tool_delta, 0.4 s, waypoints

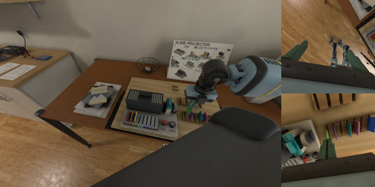R 258 399 280, 0 100 1, 98 0 -20, 2. L -396 120 60, 0 100 0, 91 0 41, 110. Base. Head -24 47. Camera 521, 0 73 68, 100 0 0

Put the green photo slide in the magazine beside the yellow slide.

R476437440500500501501 L500500500500500500500 B500500500
